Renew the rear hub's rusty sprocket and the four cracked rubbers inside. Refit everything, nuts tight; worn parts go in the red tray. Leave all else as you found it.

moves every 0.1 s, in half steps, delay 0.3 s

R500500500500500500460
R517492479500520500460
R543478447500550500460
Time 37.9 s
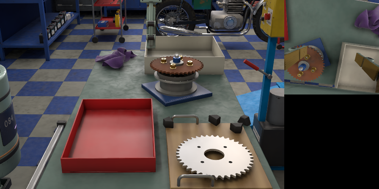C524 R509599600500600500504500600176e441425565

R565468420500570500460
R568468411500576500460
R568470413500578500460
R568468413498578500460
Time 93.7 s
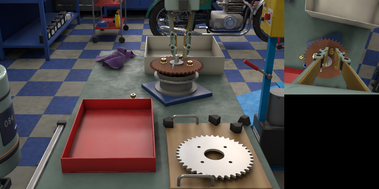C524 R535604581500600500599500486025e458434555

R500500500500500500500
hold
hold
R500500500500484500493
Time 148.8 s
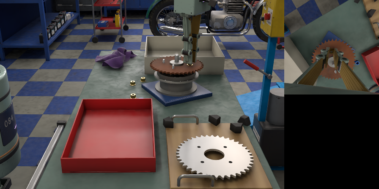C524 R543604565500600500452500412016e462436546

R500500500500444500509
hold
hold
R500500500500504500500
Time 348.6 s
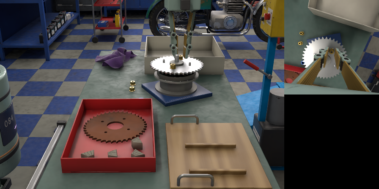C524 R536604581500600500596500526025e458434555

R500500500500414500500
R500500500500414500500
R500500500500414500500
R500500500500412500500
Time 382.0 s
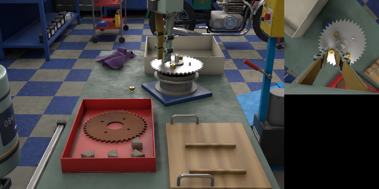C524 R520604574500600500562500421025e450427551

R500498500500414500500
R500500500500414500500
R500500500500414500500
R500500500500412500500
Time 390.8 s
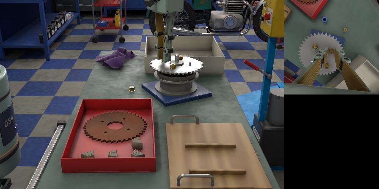C524 R520604574500600500440500580025e450427551

R500500502500412500500
R502500500500414500500
R500500500500414500500
R500500500500414500500
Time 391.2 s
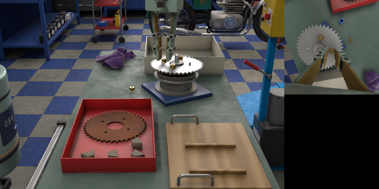C524 R520604574500600500402500522025e450427551

R500500500500414500500
R500500500500414500500
R500500500500412500500
R500500500500414500500
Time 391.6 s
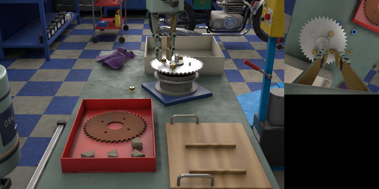C524 R520604574500600500408500462025e450427551

R500500500500428500484
R500500500500462500500
R500500500
R500500500500500500500
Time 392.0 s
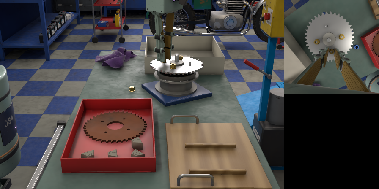C524 R520604574500600500440500420025e450427551

hold
hold
R500500500500516500493
R500500500500548500500
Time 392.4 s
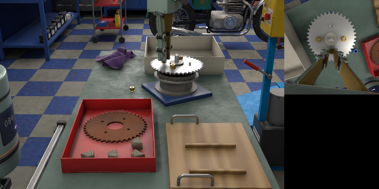C524 R520604574500600500449500414016e450427551

R500500500500574500500
R500500500500586500500
R500500500500586500500
R500500500500586500500
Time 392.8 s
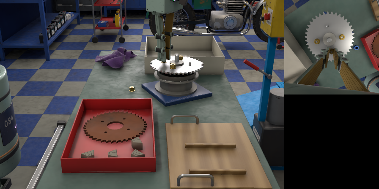C524 R520604574500600500426500432016e450427551

R500500500500586500500
R500500500500586500500
R500500500500586500500
R500500500500588500500
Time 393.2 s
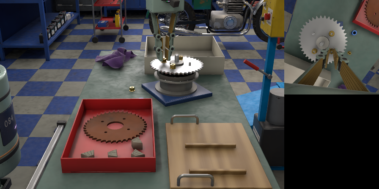C524 R520604574500600500401500487016e450427551

R500500500500586500500
R500500500500586500500
R500500500500586500500
R500500500500586500500
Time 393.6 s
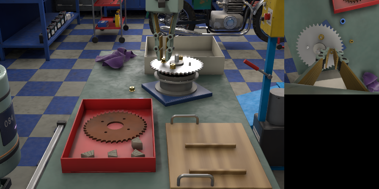C524 R520604574500600500412500547016e450427551

R500500500500586500500
R500500500500586500500
R500500500500586500500
R500500500500586500500
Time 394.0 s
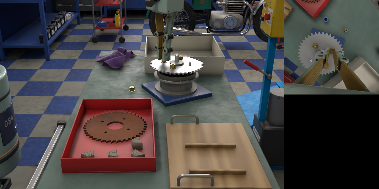C524 R520604574500600500455500589016e450427551

R500500500500586500500
R500500500500586500500
R500500500500586500500
R500500500500586500500
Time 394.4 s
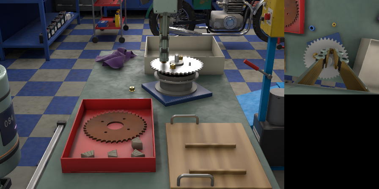C524 R520604574500600500508500600016e450427551

R500500500500586500500
R500500500500586500500
R500500500500586500500
R500500500500586500500
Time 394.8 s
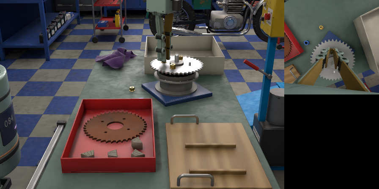C524 R520604574500600500570500572016e450427551

R500500498500586500500
R500500498500586500500
R500500500500588500500
R500500500500586500500
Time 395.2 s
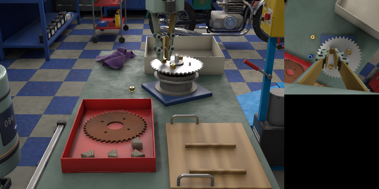C524 R520604574500600500598500518016e450427551

R500500500500586500500
R500500500500586500500
R500500500500582500500
R500500500500554500500
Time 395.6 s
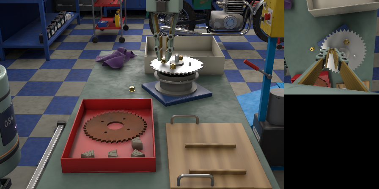C524 R520604574500600500591500458016e450427551

hold
hold
R500500500500502500500
hold
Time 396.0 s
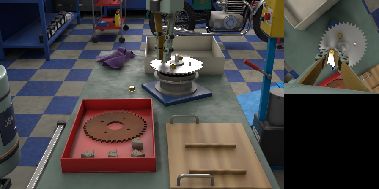C524 R520604574500600500569500427018e450427551

R500500500500502500510
R500500500500502500509
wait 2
R500496500
R500474500
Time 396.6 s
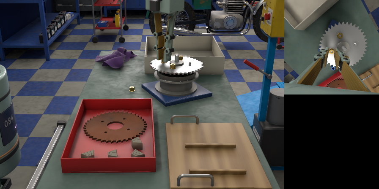C524 R520604574500600500568500427028e450427551

R500448500
R494436499500498500500
R488442500500492500500
R476468500500462500500
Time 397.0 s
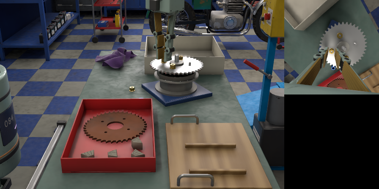C524 R520603574500600500568500427027e449426551

R467490499500432500500
R462512500498416502500
R457518498498412502500
R453522499500412502500
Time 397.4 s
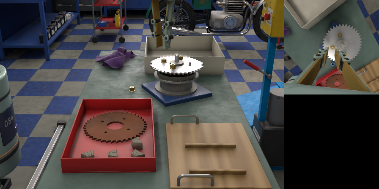C524 R516591574501600500580499439027e439420548

R453524499500412500500
R458528500500412500500
R462530500500412502500
R465534497498414502500
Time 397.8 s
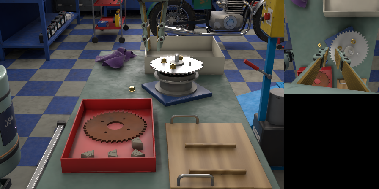C524 R508595573501600500600499497027e437419549

R467538499498414502500
R468540501500412500500
R474542500500412502500
R476544500500414502500
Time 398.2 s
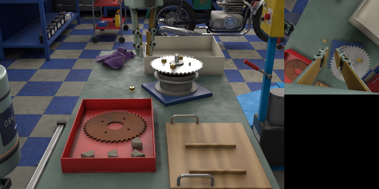C524 R500602573501600500583500556027e438420551

R478548499500414500500
R478550499500412500500
R478548499500412500500
R480548501500414500500
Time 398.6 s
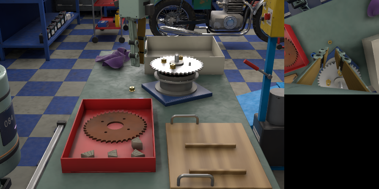C524 R495609573500600500541500591027e441422553

R482538499500430500500
R490520499500462500500
R496504499500488500500
hold
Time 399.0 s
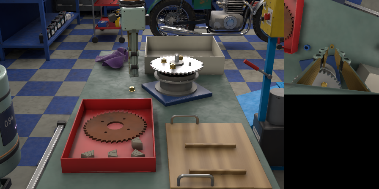C524 R490621573500600500473500596027e448427557

R500498500
R502514500500512502500
R500542500500536502500
R500558500500546500500
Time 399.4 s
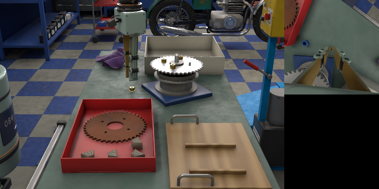C524 R489622573501600500463500593027e448428557

R500550500500530500500
R500528500500510498483
hold
R498502500
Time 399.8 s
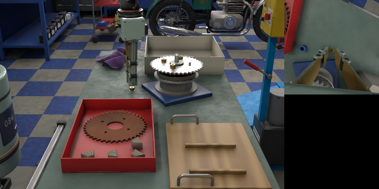C524 R489629573500600500482500598027e454433559

hold
hold
hold
R502500500500500500493
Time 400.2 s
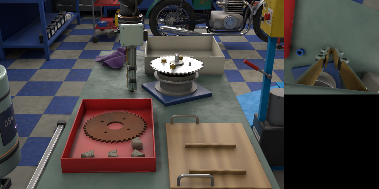C524 R489633573500600500486500599016e457435560

hold
R500500500
hold
hold
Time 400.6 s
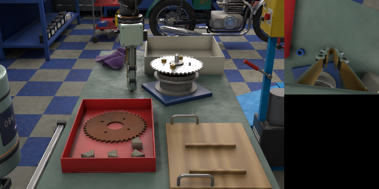C524 R489633573500600500486500599016e457435560

R500470500
R502442500
R504424499500498500500
R512430498500492502500
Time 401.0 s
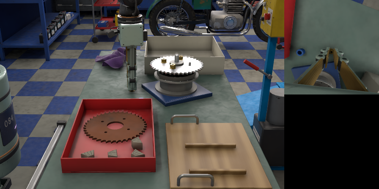C524 R489631573501600500486500599016e456434560

R516436498498464502500
R520442497500434502500
R526448496500420500500
R527450494500418500500
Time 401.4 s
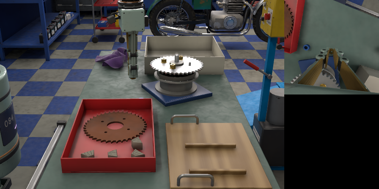C524 R491618573500600500481500598016e447426556

R532450495500418500500
R536458495498418500500
R542464494498418500500
R546468493500420498500
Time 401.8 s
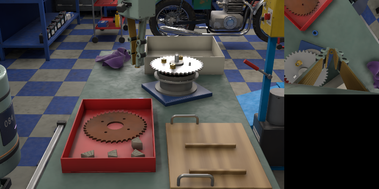C524 R497605572500600501427500568016e439420550

R549474493500420498500
R555478492500418498500
R557482490500420498500
R555482490500420500500
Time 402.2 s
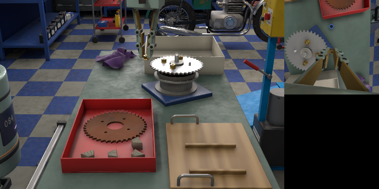C524 R504599570500600500403500524016e438419548

R553482492500420498500
R555486492500418498500
R555486490500418498500
R557490490500418498500
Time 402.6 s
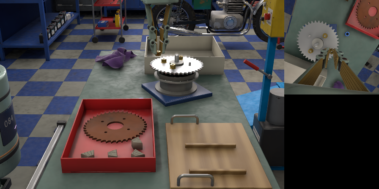C524 R516595569499600501406499467016e442421546

R557494491500420498500
R557500491500418498500
R557504491500418498500
R553508490502420498500
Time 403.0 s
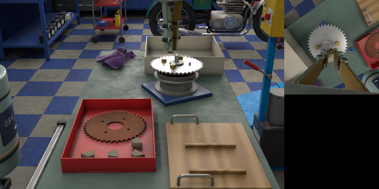C524 R529592566499600500446499416016e448425545

R546512493501432496500
R526508496501460496500
hold
hold
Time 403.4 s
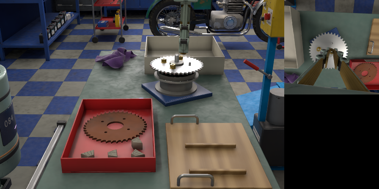C524 R540594565499600500498500400016e455430544

hold
R510520499
R520538499
R520542499
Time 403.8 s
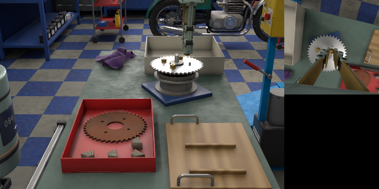C524 R540594565501600500504500400016e455430544

R508528499
R500518500
R500518500500500498500
R500512500
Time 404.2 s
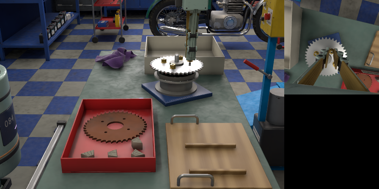C524 R543601564499600500504500400016e461434545

hold
hold
R500502498500534500500
R500502498500570500500
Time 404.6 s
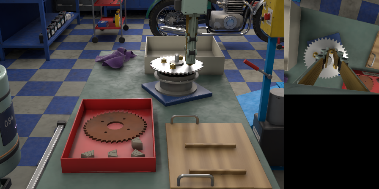C524 R543603565500600500504500400016e462435545

R500502498500588500500
R500502498500588500500
R500502498500588500500
R500502498500588500500
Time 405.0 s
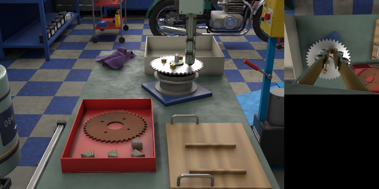C524 R543603565500600500466500406016e462435545

R500502498500588500500
R500502498500590500500
R500502498500590500500
R500502498500588500500
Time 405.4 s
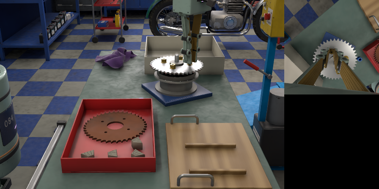C524 R543603564501600500418500443016e462435546

R500502498500588500500
R500502498500588500500
R498502498500588500500
R498502498500588500500
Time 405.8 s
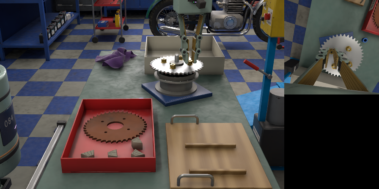C524 R543603564500600500400500494016e462435546

R498502498500590500500
R500502498500590500500
R500502500500590500500
R500502500500588500500
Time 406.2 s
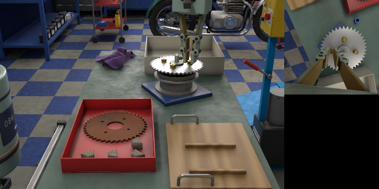C524 R543603564500600500420501560016e462435546

R500502500500588500500
R500502500502588500500
R500502500500588500500
R500502500500588500500
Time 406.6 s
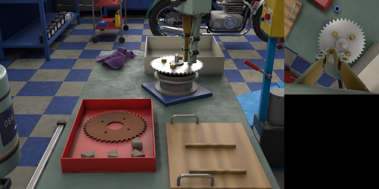C524 R543603565500600500471500596016e462435546

R500502500500588500500
R500502500502588500500
R500502500500588500500
R500502500500586500500
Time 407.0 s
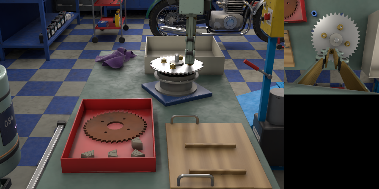C524 R543604565500600500533500595016e462435546

R500502500500586500500
R500502500502588500500
R500502500500588500500
R500502500500588500500
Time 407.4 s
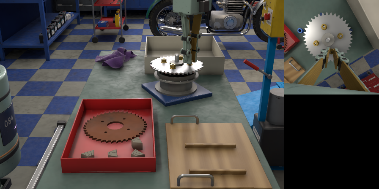C524 R543604565500600500582500558016e462435546

R502502500500586500500
R502502500500586500500
R502502500500588500500
R500502500500588498500
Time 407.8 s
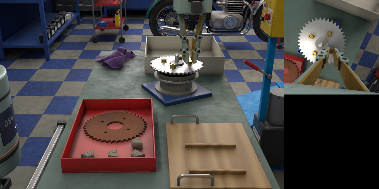C524 R543604565500600500600500499016e462435546

R502502498500588498500
R502502498500586500500
R502502498500586500500
R500502498500578500510
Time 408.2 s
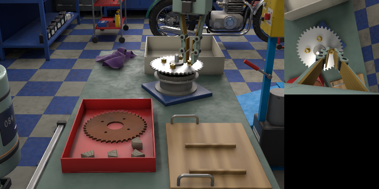C524 R543604565500600500585500447016e462435546

R500502498500546500509
R500502498500516500500
R500500500
R500498502500488500500
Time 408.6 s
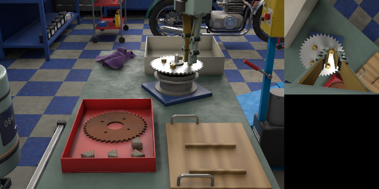C524 R543604564500600500541500409021e462436545

R500500500500458500500
R500500500500428500500
R500500500500414500500
R500500500500412500500
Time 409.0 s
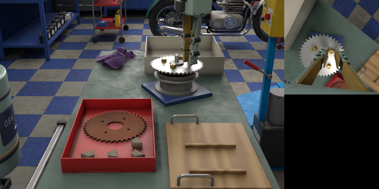C524 R543604564500600500551500414025e462436545

R500500500500414500500
R500500500500414500500
R500500500500414500500
R500500500500412500500
